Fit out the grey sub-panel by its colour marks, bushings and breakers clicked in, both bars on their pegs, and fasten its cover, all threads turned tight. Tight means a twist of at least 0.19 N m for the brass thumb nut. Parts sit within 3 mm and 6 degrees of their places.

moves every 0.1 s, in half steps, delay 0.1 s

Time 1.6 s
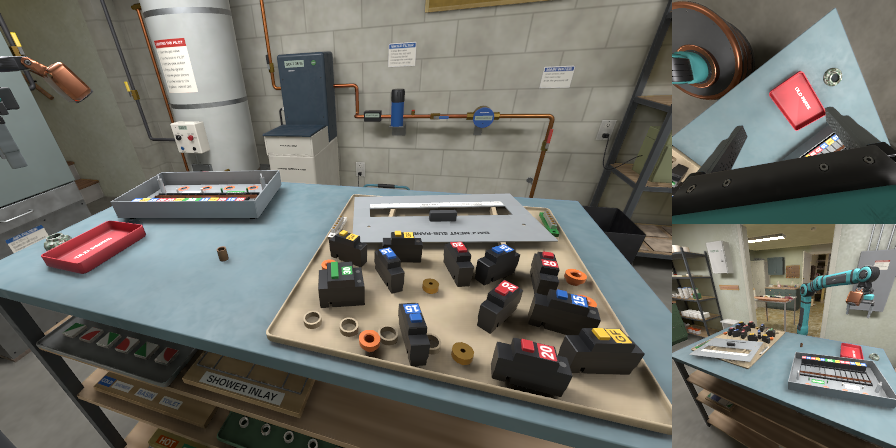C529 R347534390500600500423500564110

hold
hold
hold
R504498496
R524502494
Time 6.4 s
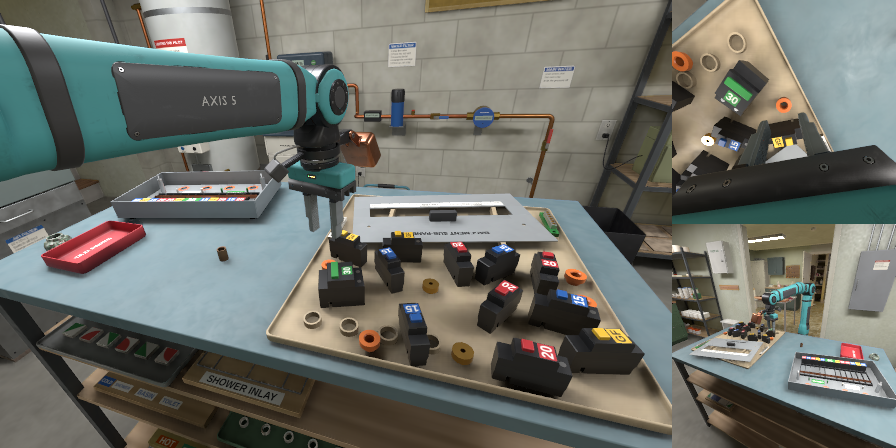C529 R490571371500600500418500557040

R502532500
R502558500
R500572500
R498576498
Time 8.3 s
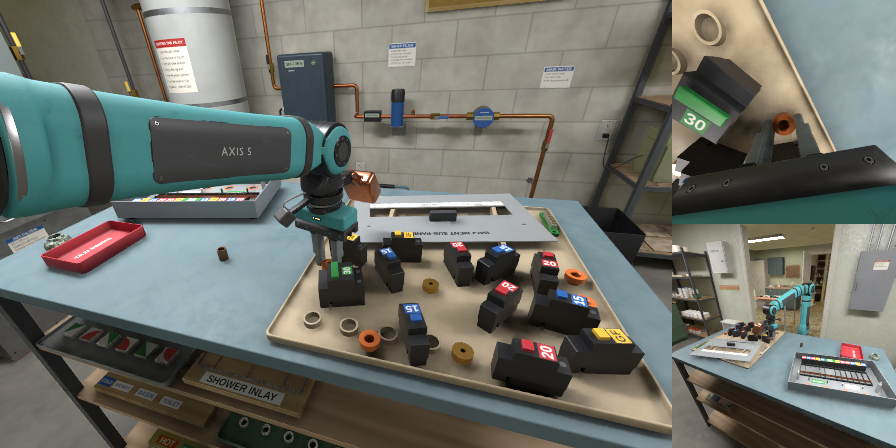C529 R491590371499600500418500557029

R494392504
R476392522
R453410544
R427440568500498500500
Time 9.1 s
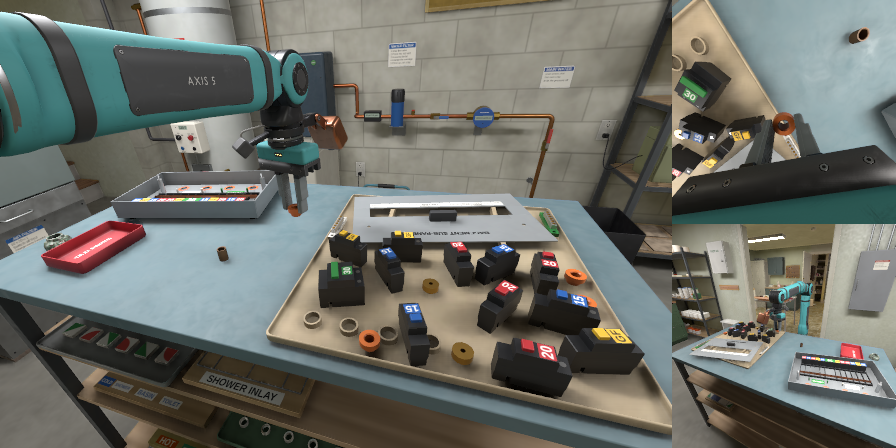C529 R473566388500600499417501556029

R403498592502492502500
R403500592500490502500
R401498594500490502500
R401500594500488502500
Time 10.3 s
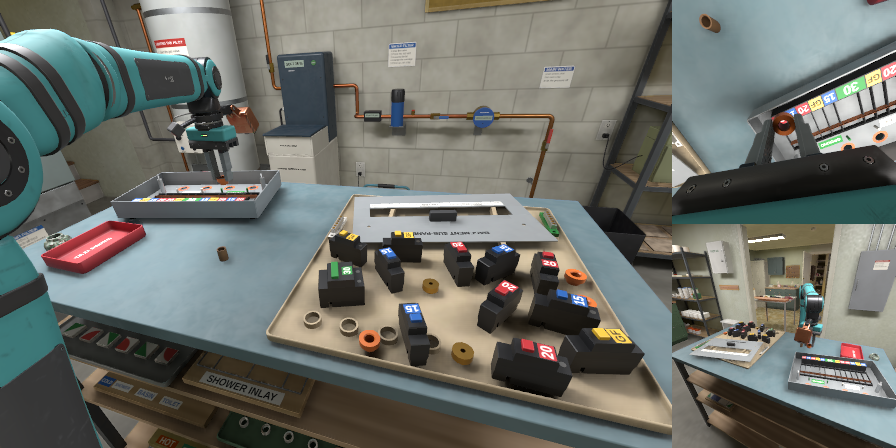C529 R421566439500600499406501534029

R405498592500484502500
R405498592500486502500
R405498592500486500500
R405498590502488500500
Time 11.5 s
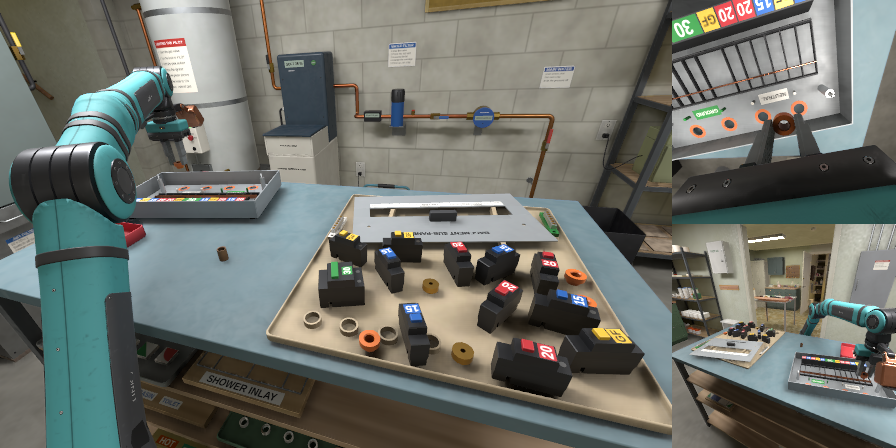C529 R370570488500600499401501514029

R476538522
R492520505
R500508498
hold
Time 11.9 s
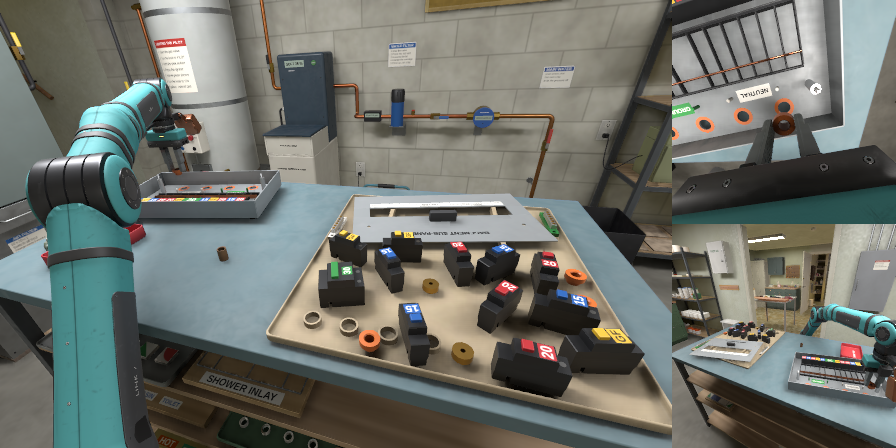C529 R366576492500600499401500513029

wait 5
R502496496
hold
hold
hold
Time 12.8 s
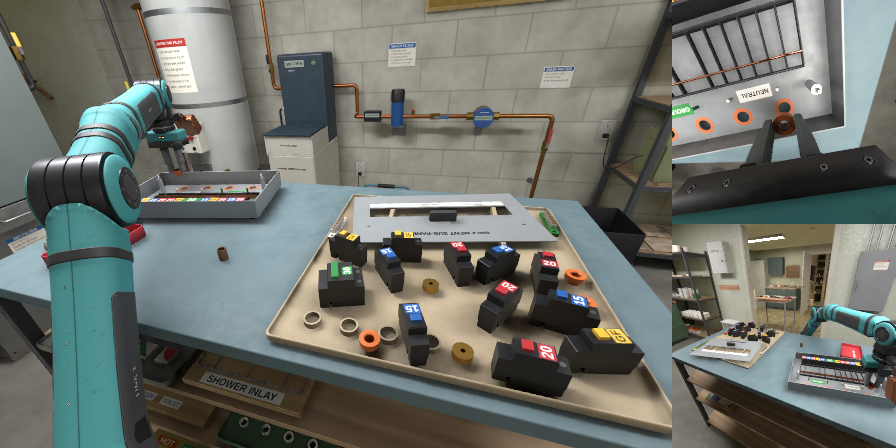C529 R366577492500600499401500513029

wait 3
R500510498
R500526500
R500548500
R500560500
R500554498
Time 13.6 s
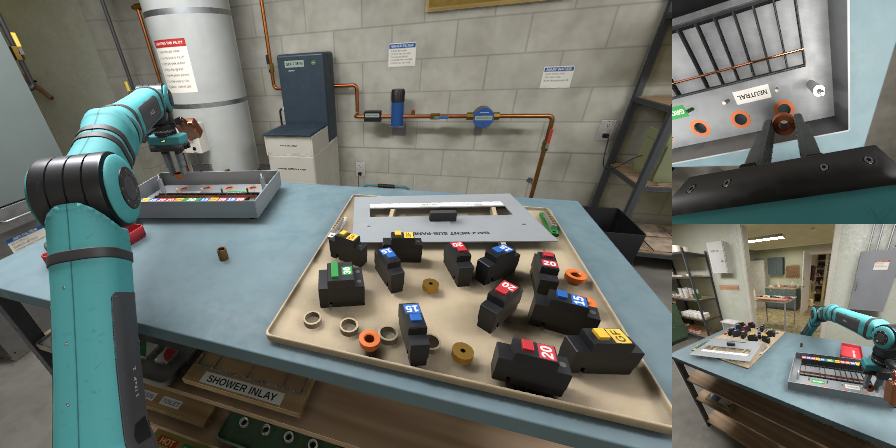C529 R366581493500600499401500513029

R500540496
R500518496
hold
hold
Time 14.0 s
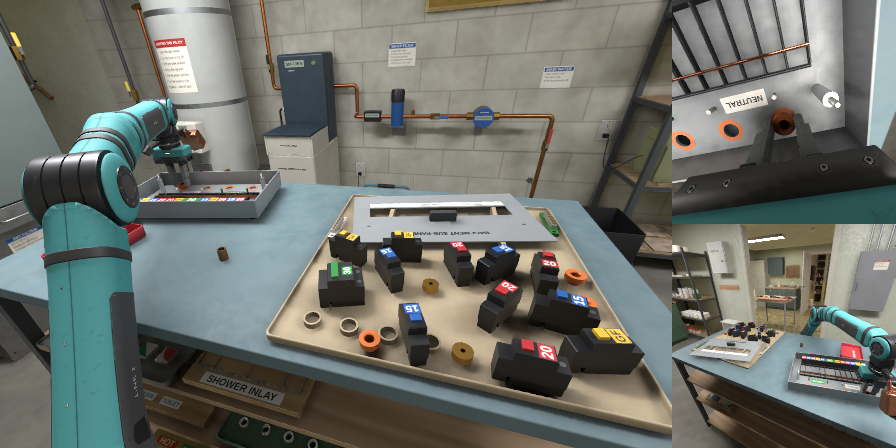C529 R366590493500600499401500513029

hold
R502502498
R502508498
R502514498
R500516496
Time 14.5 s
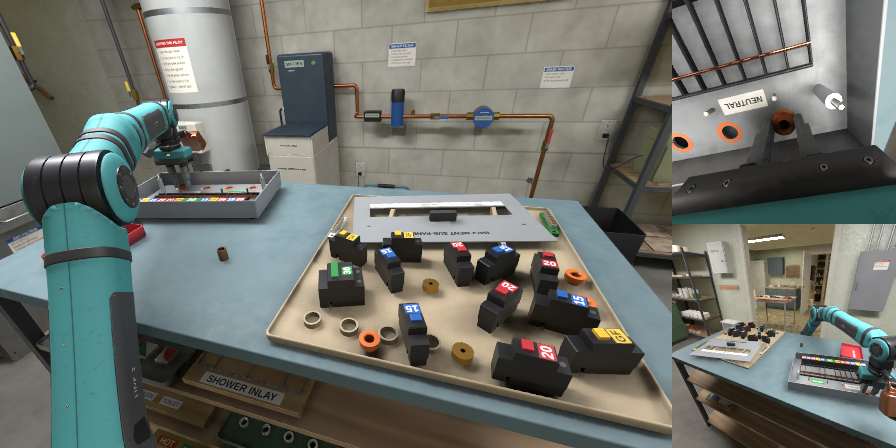C529 R366591493500600499401500513029

R500520498
R500524498
R500526498
hold
R500516498
R500508498
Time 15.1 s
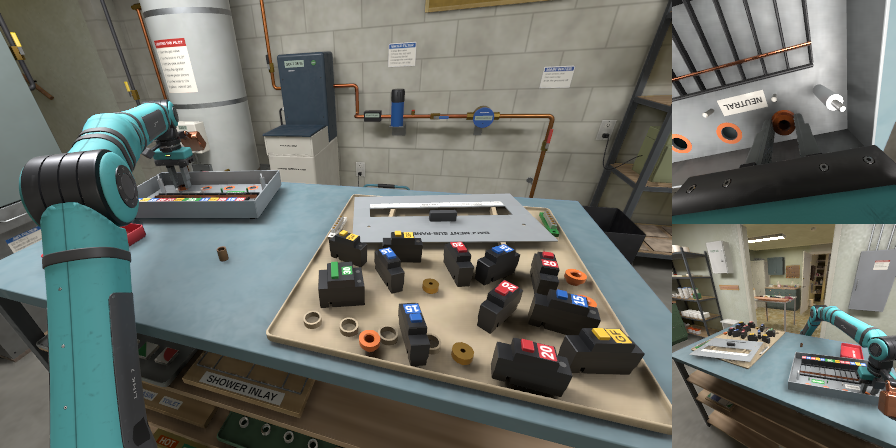C529 R366591492500600500401500513029

R500500498
R500494498
hold
hold
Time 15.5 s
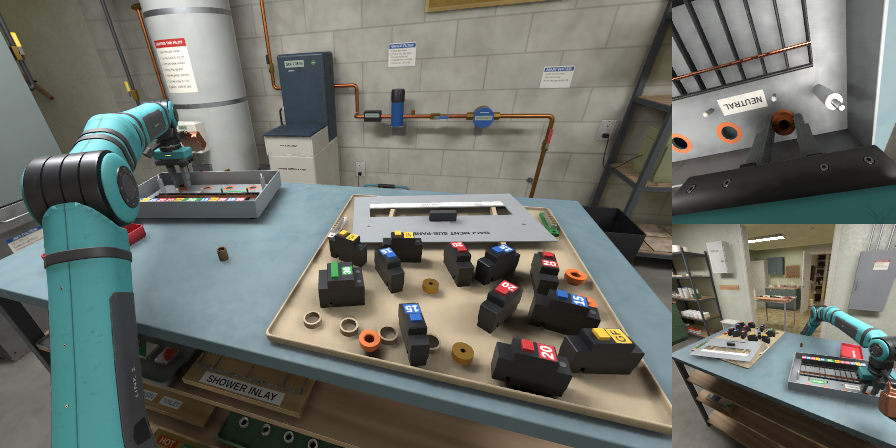C529 R366591493500600499401500513029

hold
hold
R500494496
hold
R500494496
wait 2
R500488498
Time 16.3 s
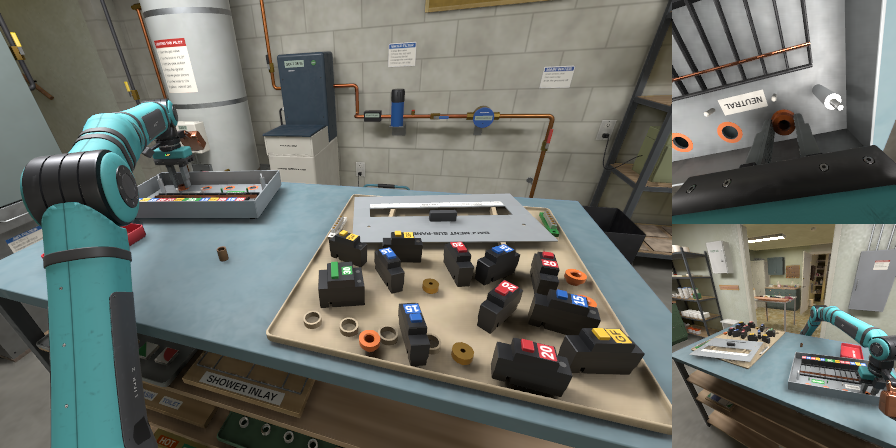C529 R366590492500600500401500513029

R500482498
R500480498
R502482496
hold
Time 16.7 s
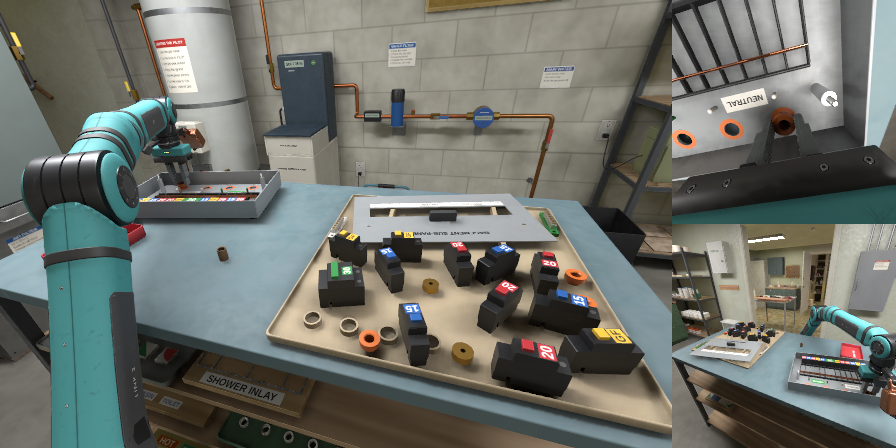C529 R366588493500600500401500513029

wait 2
R500496498
hold
R500498498
R500504498
R500512498
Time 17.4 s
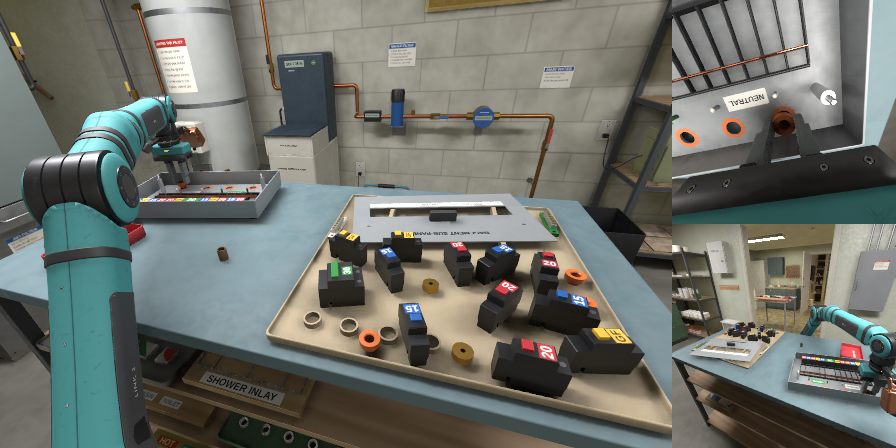C529 R366587492500600499401500513029

R500510498
hold
R500498496
hold
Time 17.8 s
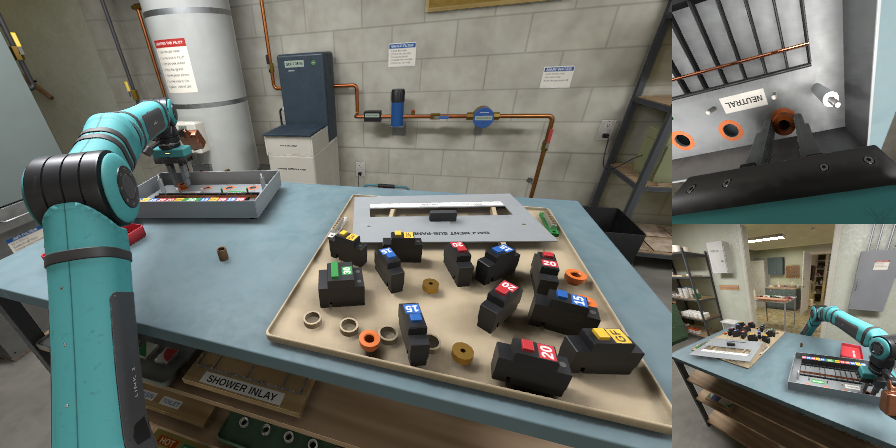C529 R366589493500600499401500513029

hold
hold
hold
R502498498
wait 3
R500502498
R500510496
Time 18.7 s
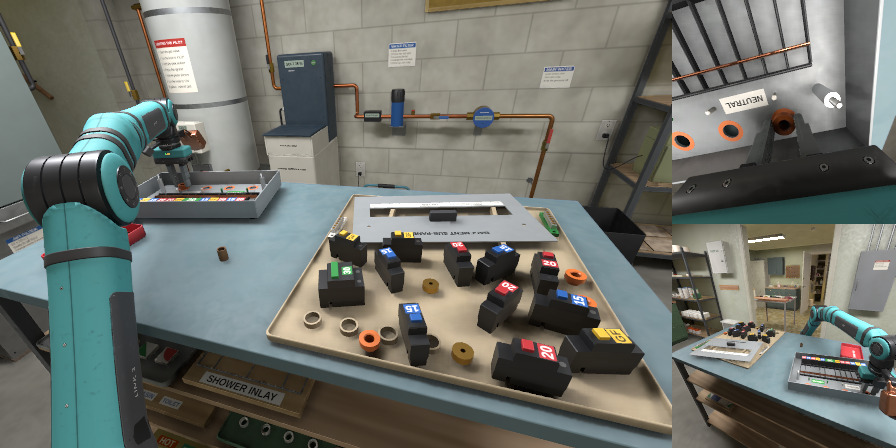C529 R366590493500600499401500513029

R500518496
R500522496
R500528498
R500534498
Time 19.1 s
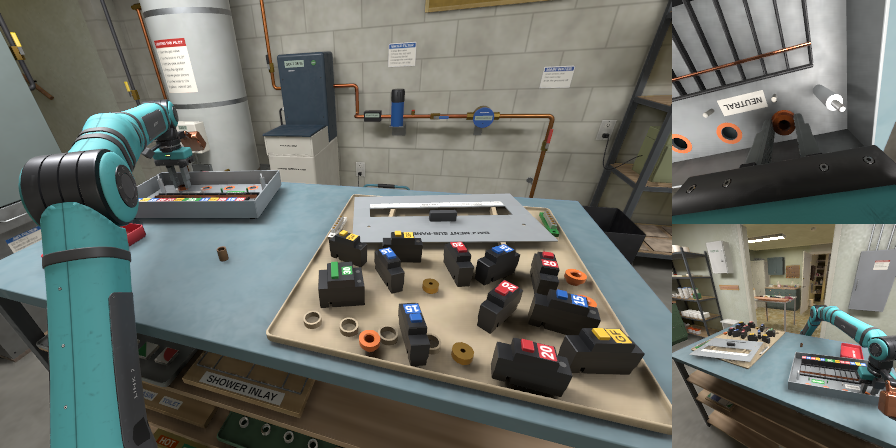C529 R366591492500600500401500513029

R500536498
R500534498
R500522498
R500510498
R500502498
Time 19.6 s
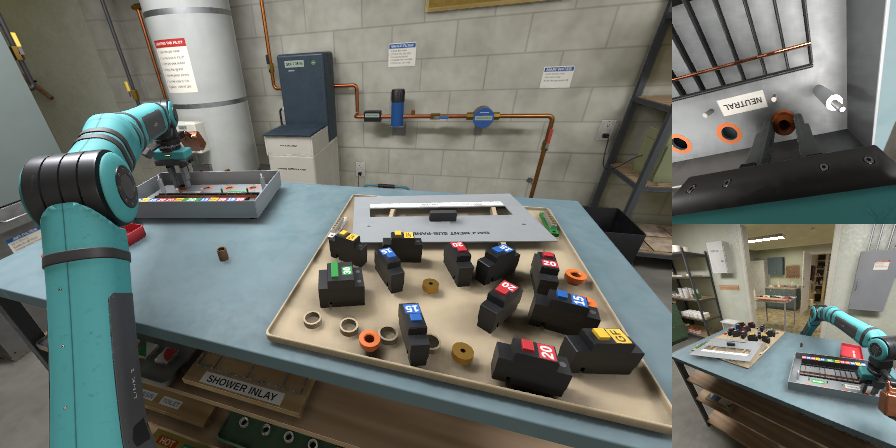C529 R366591492500600500401500513029

R500496498
R500494498
hold
hold
hold
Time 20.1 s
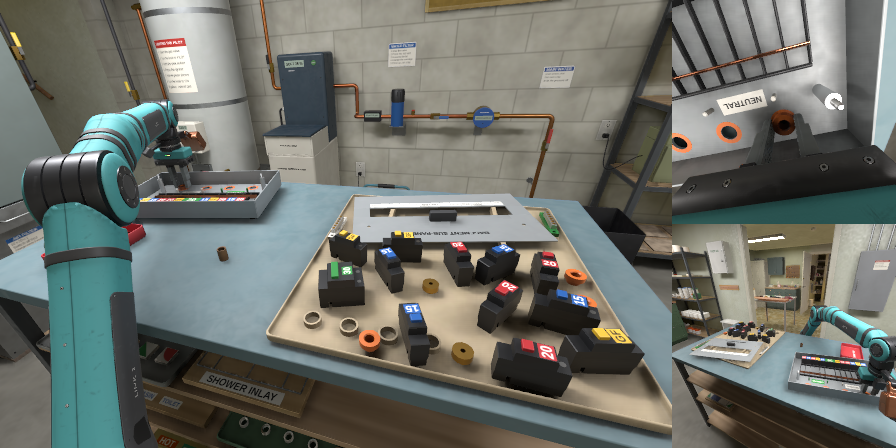C529 R366591493500600499401500513029

hold
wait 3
R500488496
R500482496
R500478496
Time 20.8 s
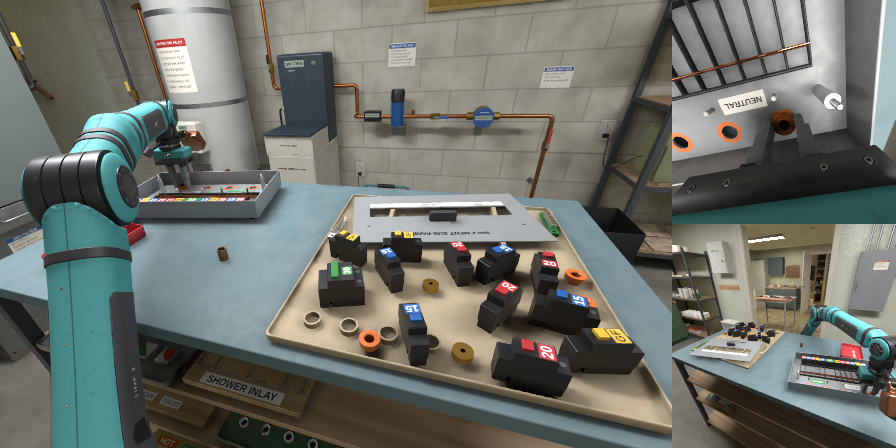C529 R366590493500600499401500513029

R502480498
R502486498
hold
hold
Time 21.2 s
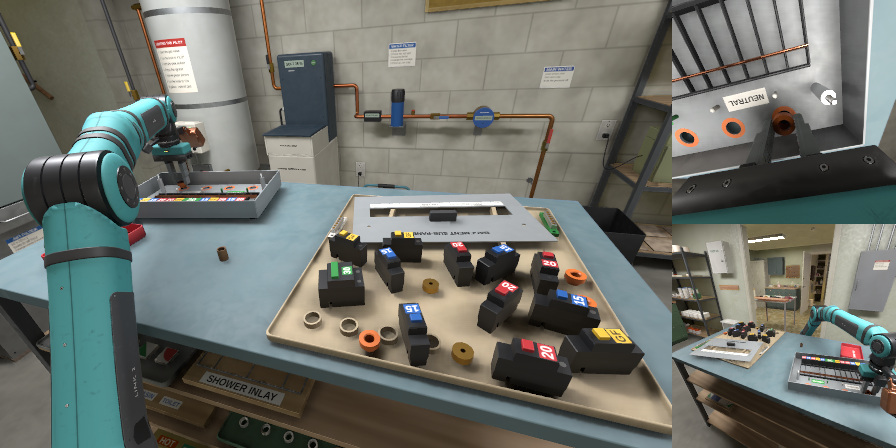C529 R366587493500600499401500513029

hold
R500506498
R500512498
R500512498
hold
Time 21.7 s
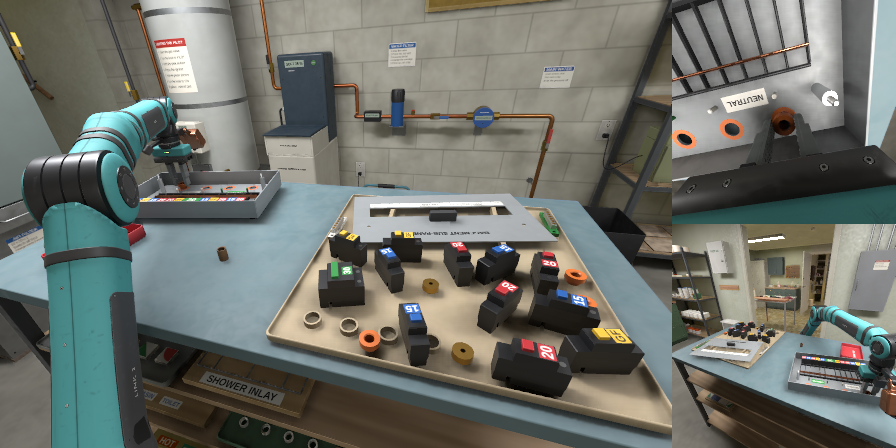C529 R366589493500600499401500513029

R500498496
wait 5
R500498498
hold
hold
R502496498
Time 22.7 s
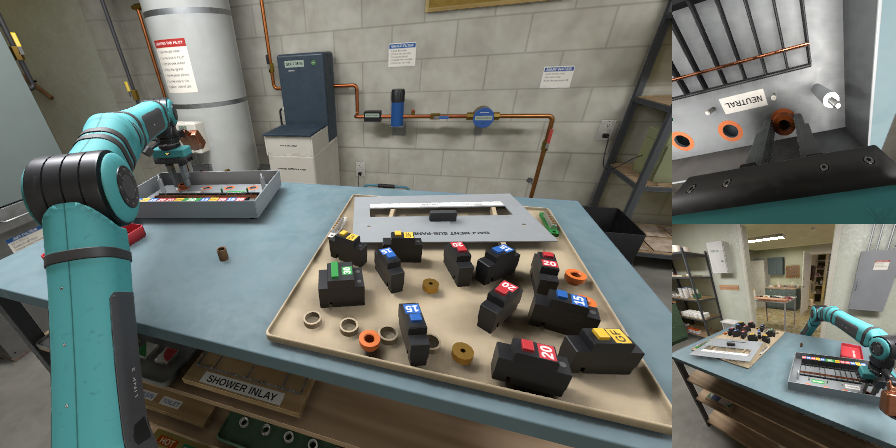C529 R366590493500600499401500513029

hold
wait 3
R500502498
R500510496
R500520496
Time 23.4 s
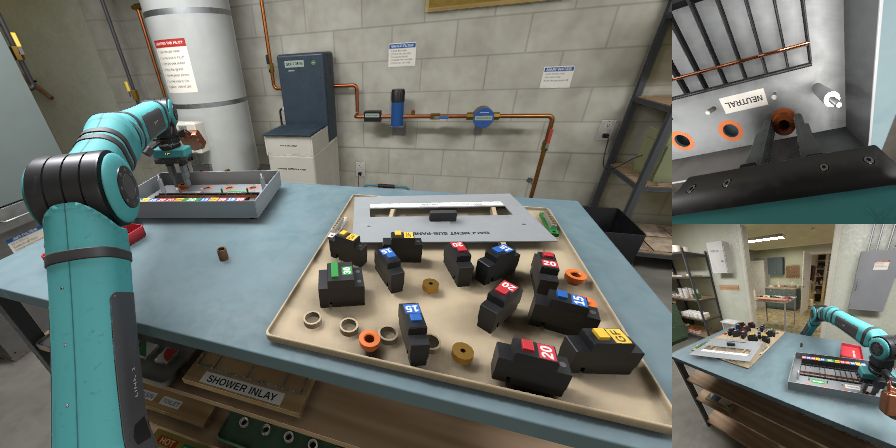C529 R366590493500600499401500513029

R500526496
R500534498
R500542498
R500544498
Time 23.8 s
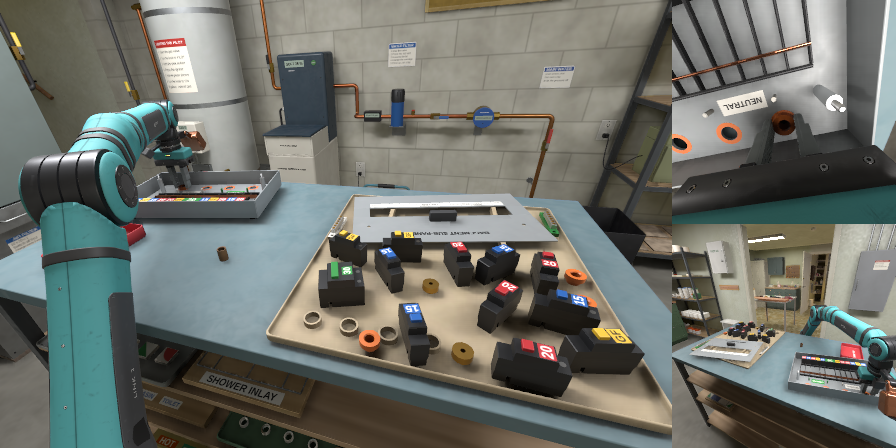C529 R366591492500600501401500513029

R500542498
R500526498
R500512498
R500502498
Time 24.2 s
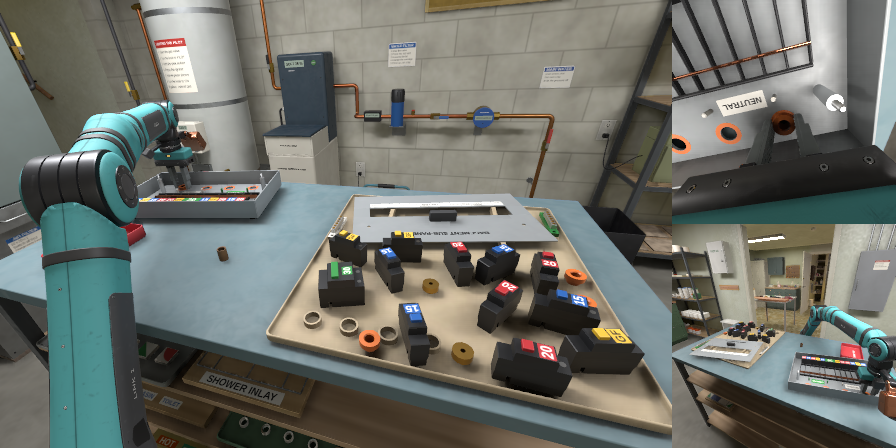C529 R366591493500600500401499513029

R500494498
R500492496
hold
hold
R500492496500500500510
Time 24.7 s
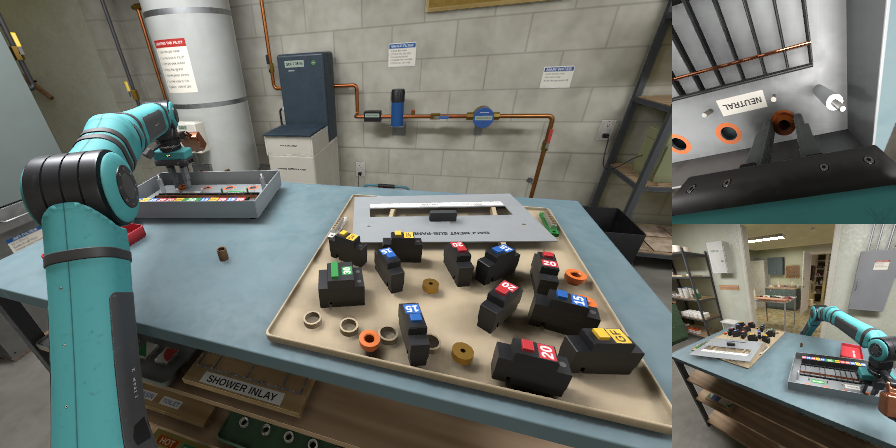C529 R366591493500600500401500513029

hold
hold
hold
R502484498
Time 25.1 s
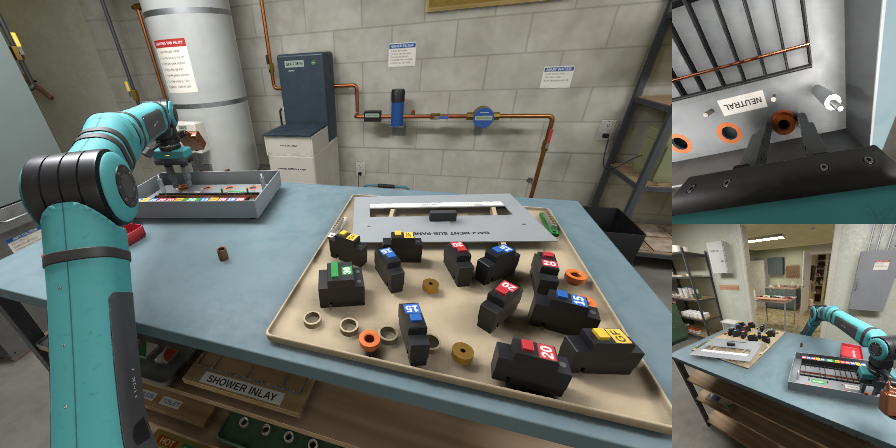C529 R366590492499600500401499513039

R502460498
R502430498
R502406496
R513402483
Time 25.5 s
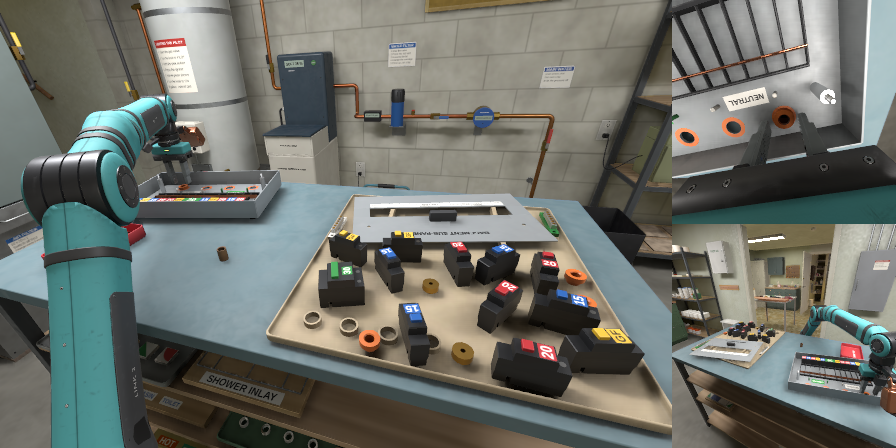C529 R366585493500600500401500513039

R533416457
R556442427
R575464406
R584482395
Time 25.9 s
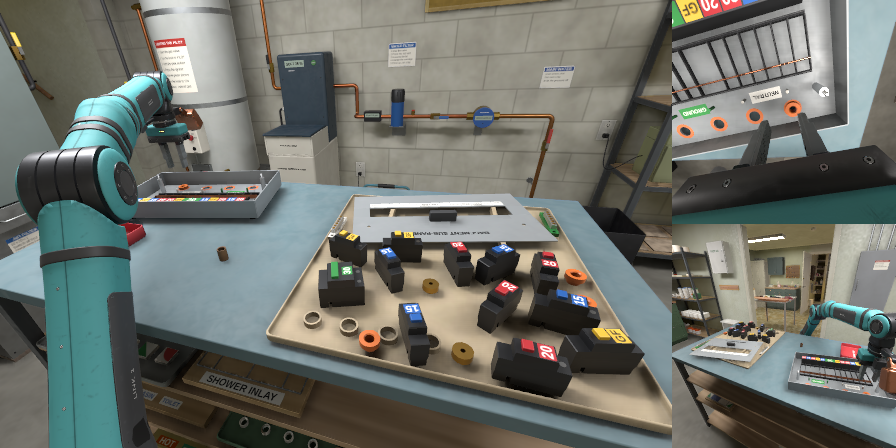C529 R371571487500600500401500513039

R588492393500502500500
R588496391
R588496391500504498500
R588496393
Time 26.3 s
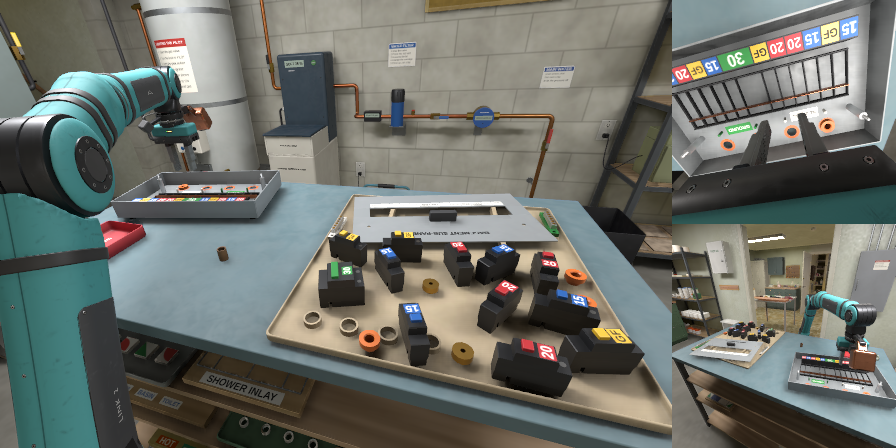C529 R386569469499600500401499514039

R586496393500504498500
R588496393500504500500
R588496391500504500500
R588496391500506500500
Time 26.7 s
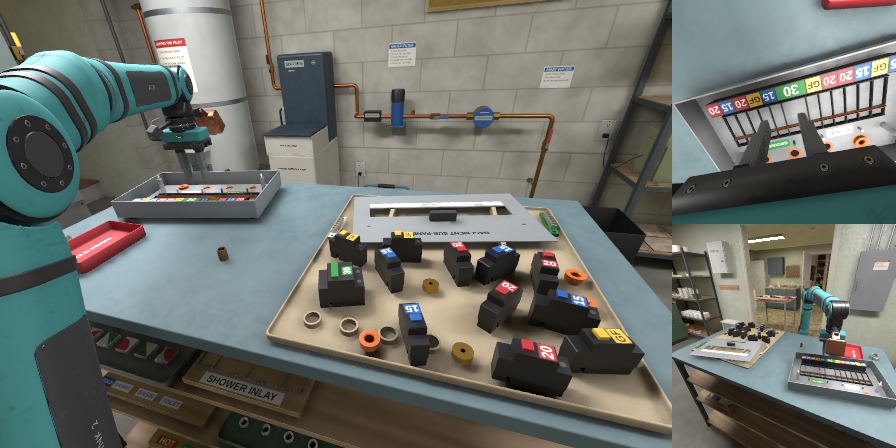C529 R402569450500600500401500516039

R586496391
R586498393500506498500
R588496393500506498500
R588496393500508500500
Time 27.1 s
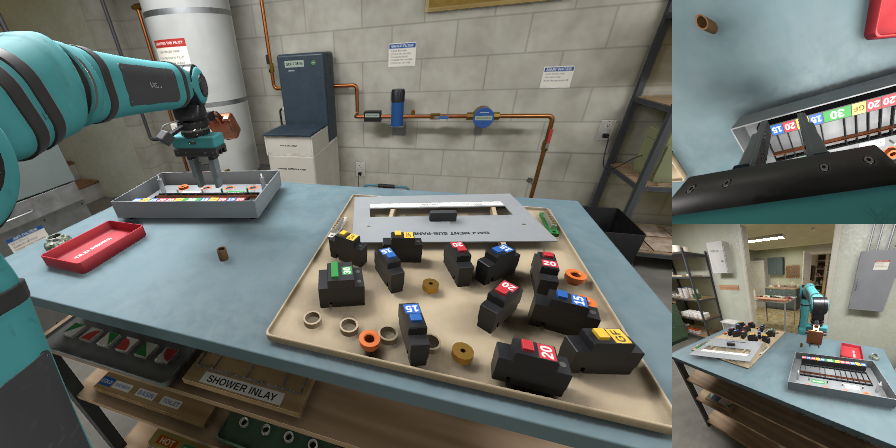C529 R418569431500600500402500519039

R588496391500508500500
R586498391500508500500
R588498391500508498500
R588496393498508498500
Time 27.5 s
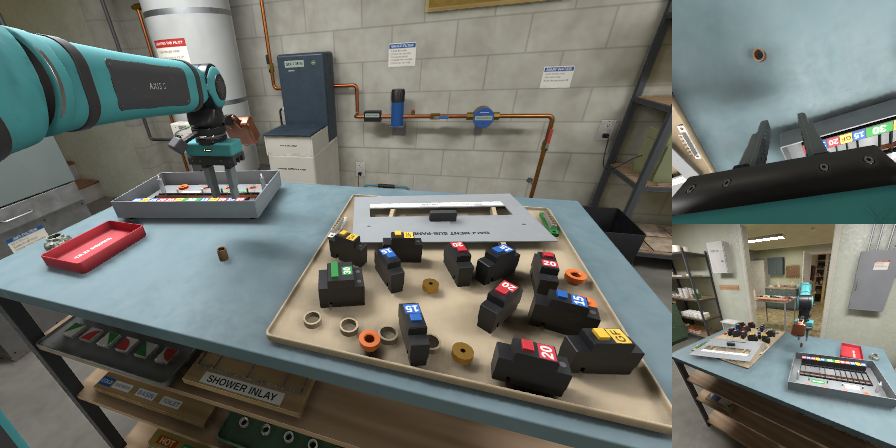C529 R433569412499600500403499524039

R588496393498508498500
R588496393500508498500
R588498393500508498500
R588496391500506498500
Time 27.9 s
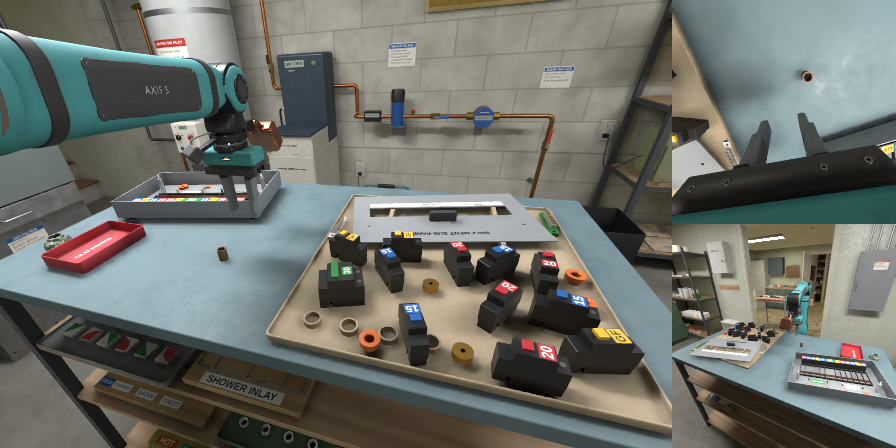C529 R449569393499600500404499529039

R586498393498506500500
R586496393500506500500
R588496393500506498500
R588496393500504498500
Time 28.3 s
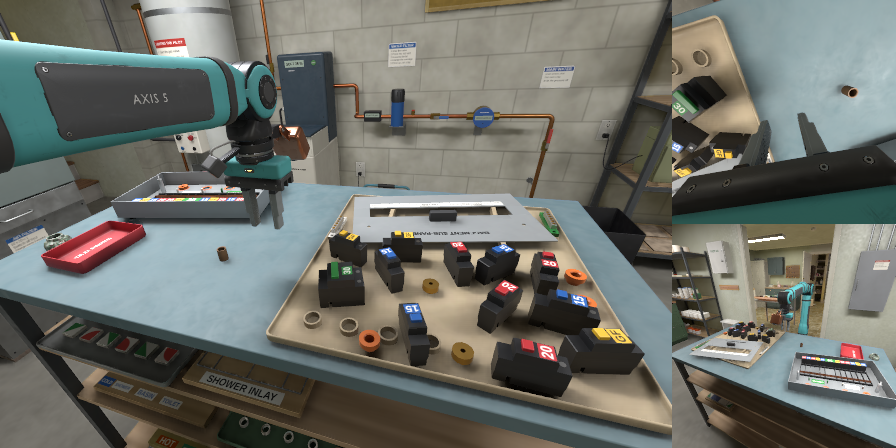C529 R465569374499600500405499533039

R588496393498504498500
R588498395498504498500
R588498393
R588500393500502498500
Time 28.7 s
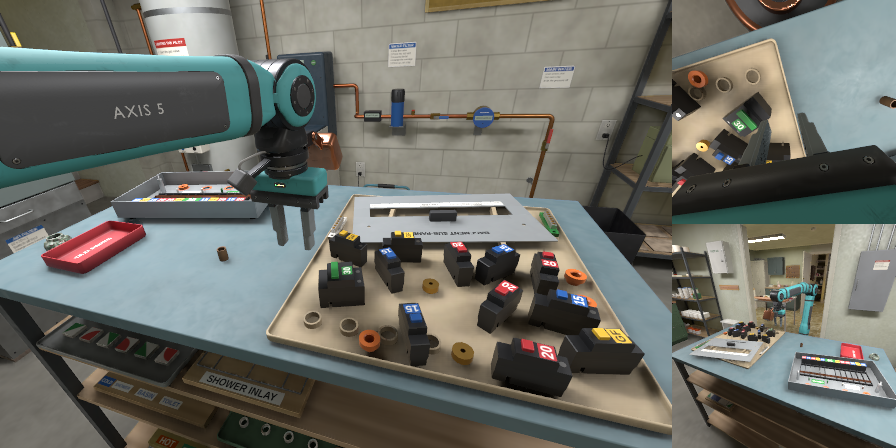C529 R480569355499600500407499535039

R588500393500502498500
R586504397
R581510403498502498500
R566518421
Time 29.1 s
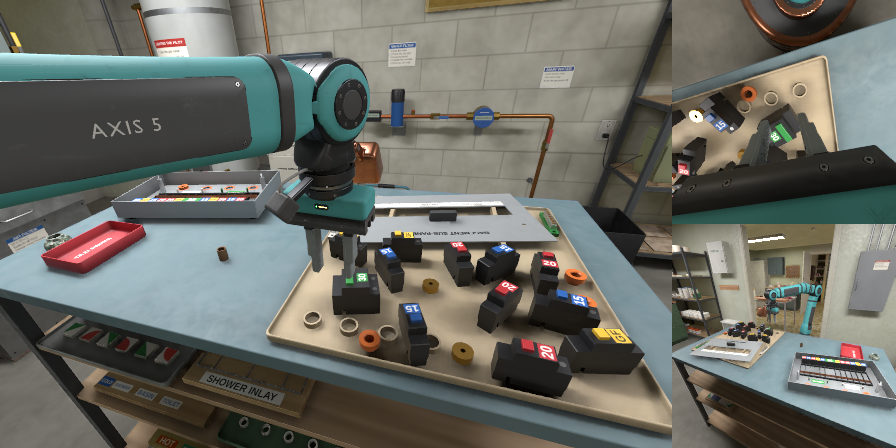C529 R496569337499600501407499537039

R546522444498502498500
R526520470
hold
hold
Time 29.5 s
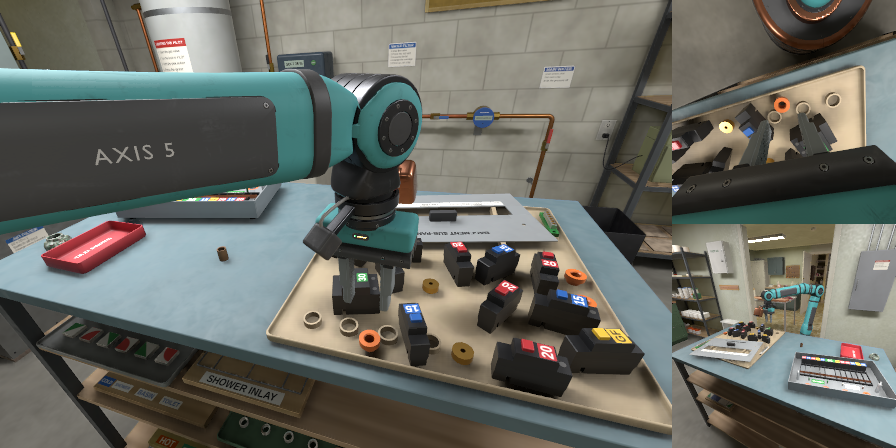C529 R505573326499600500407499538039

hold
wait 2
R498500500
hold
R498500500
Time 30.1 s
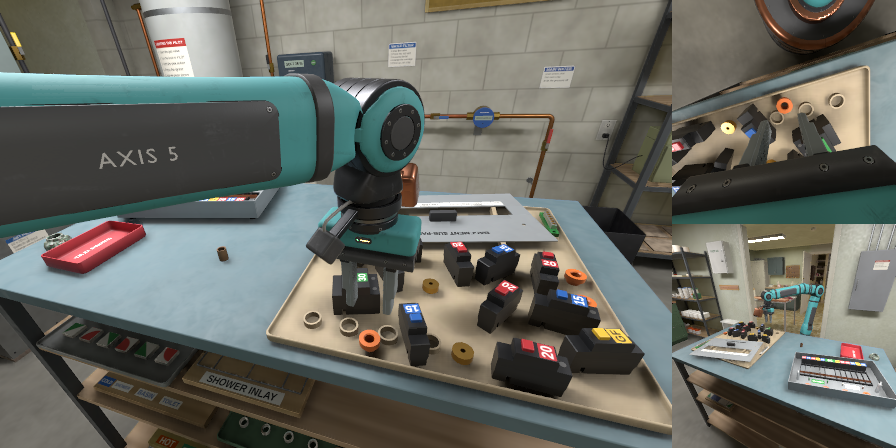C529 R506574325500600500407500538039

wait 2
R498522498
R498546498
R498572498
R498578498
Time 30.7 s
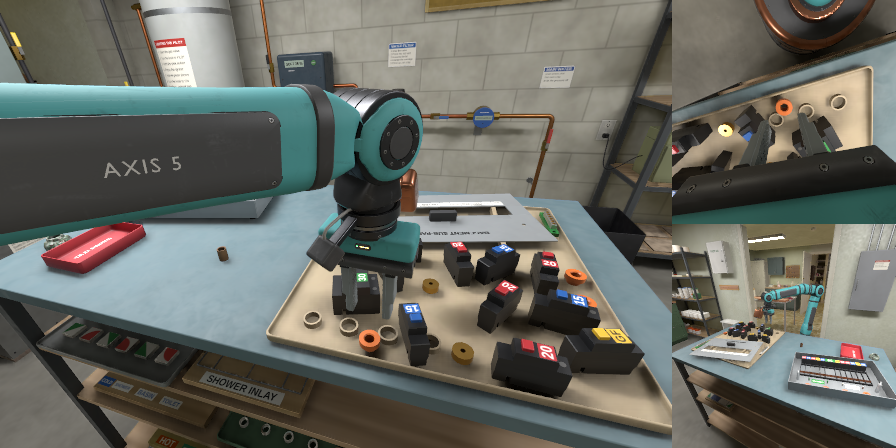C529 R506577326500600500407500538039

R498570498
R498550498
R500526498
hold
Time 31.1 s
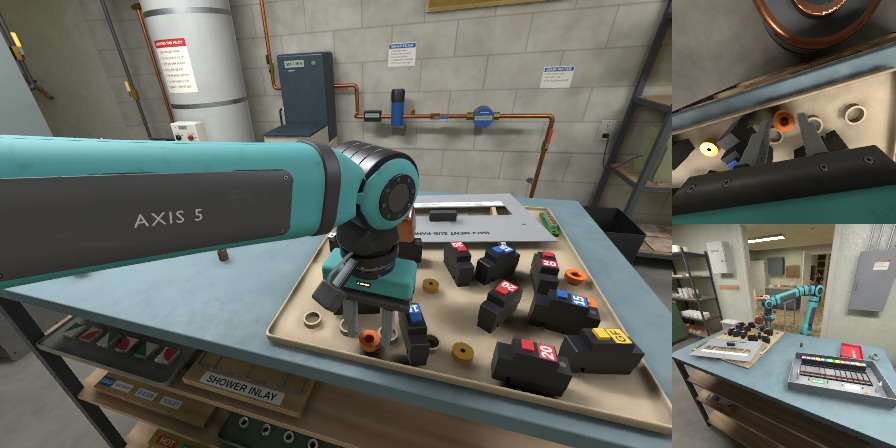C529 R506590326500600500407500538039

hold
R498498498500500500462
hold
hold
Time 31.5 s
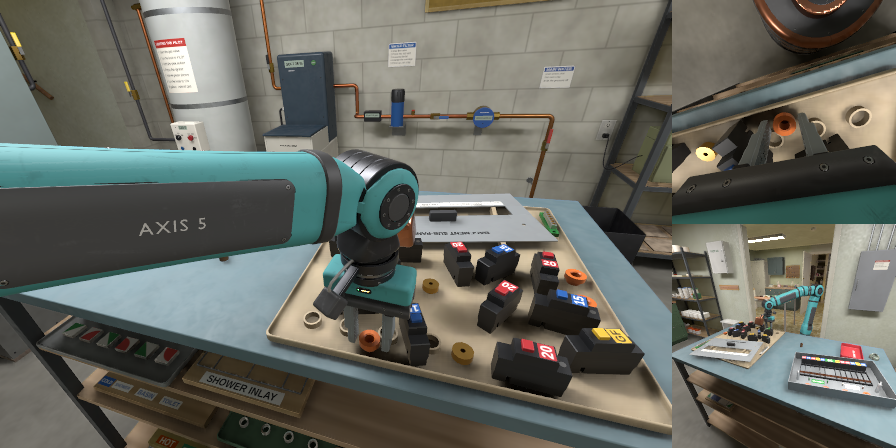C529 R506591325500600500407500538037

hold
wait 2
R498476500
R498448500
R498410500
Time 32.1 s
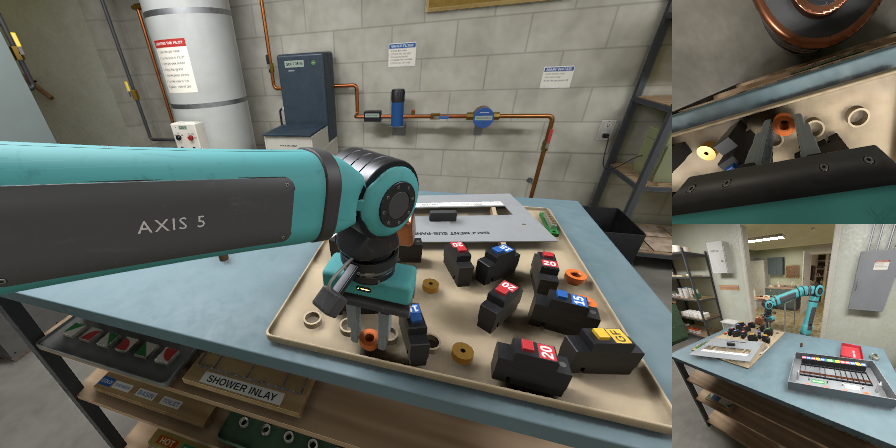C529 R506590325500600500407500538029

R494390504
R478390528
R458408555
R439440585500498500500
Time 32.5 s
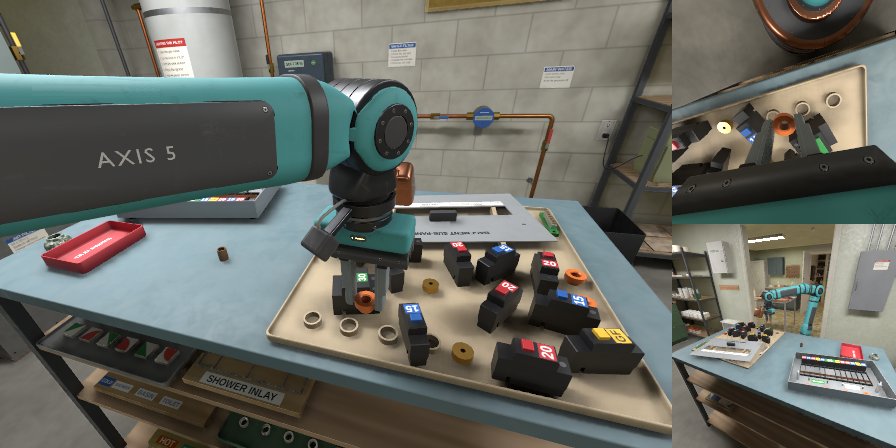C529 R504572328500600500407500538029

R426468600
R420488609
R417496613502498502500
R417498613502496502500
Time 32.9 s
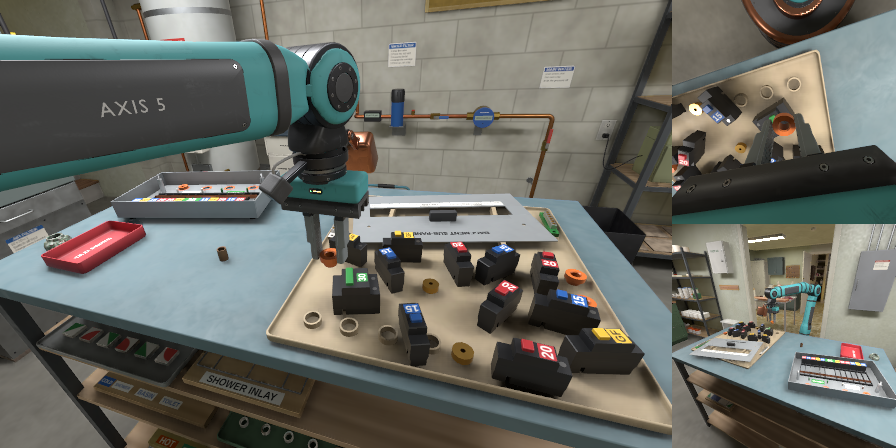C529 R491566345501600499407501537029

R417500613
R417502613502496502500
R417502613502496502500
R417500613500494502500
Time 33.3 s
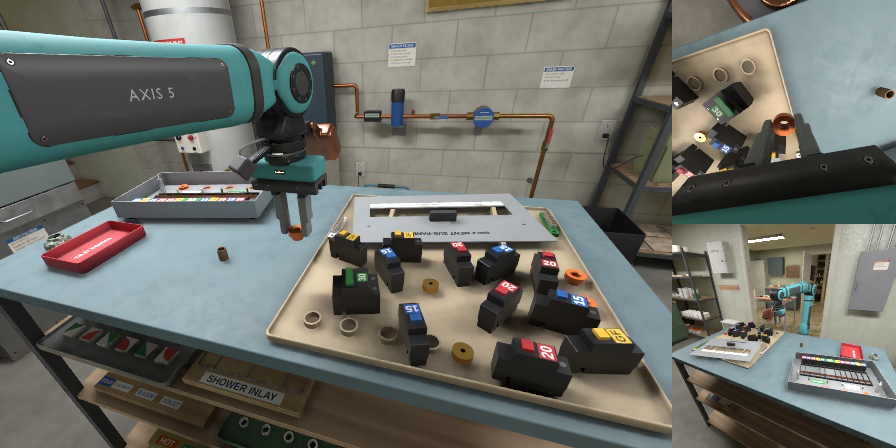C529 R477566366500600500406501535029

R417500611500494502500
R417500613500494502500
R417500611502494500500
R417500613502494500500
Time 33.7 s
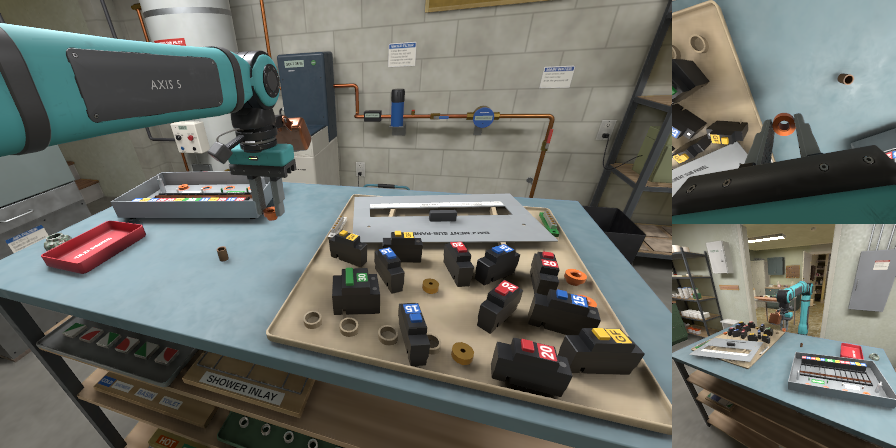C529 R462566386500600499405500531029

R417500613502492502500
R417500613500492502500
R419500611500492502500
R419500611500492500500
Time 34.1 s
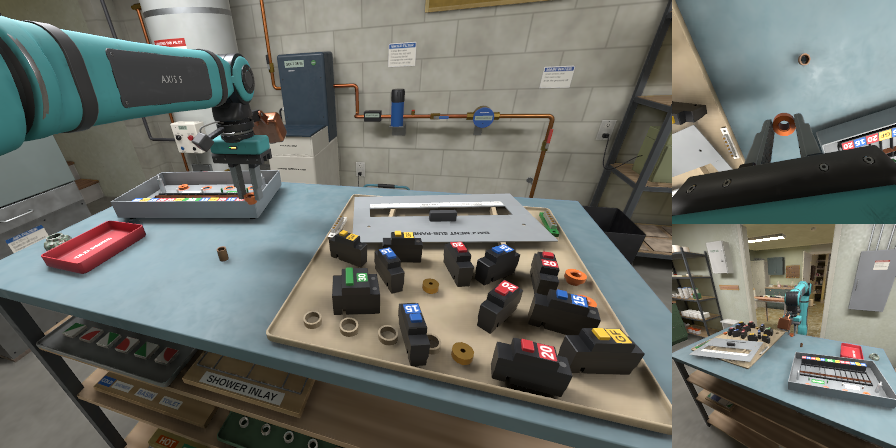C529 R447566406500600499404500527029

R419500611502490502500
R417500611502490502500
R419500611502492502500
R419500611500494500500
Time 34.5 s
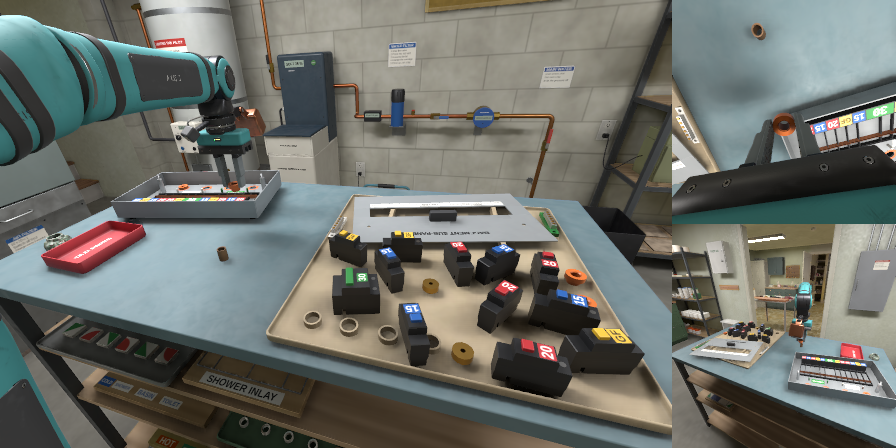C529 R433566426500600500402500522029

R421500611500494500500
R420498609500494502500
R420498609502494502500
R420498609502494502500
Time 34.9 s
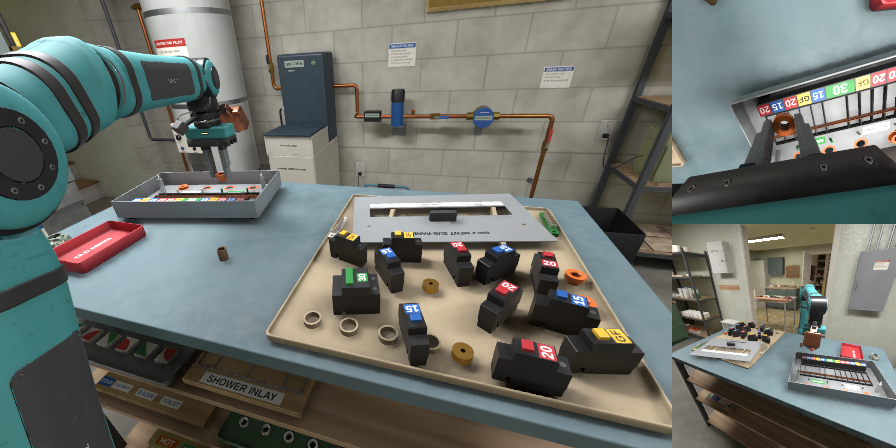C529 R418566446500600499402500518029

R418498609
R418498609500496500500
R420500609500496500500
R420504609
